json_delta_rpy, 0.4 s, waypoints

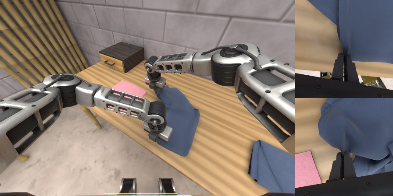R 566 -61 867, 13 -18 -97, -53 -84 9, 4. L 286 -51 825, -6 -10 -99, -54 -84 12, 4. Base. Head 0 48. Camera 119 0 1306, 67 0 -74, 0 -100 0

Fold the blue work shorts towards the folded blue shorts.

{"right": {"position": {"x": -10.7, "y": -29.3, "z": 58.5}, "rotation": {"roll": 0.7, "pitch": -0.1, "yaw": 0.0}, "grip": 0.01}, "left": {"position": {"x": -4.3, "y": -7.0, "z": 11.7}, "rotation": {"roll": -0.5, "pitch": 0.5, "yaw": 0.5}, "grip": 0.00}}
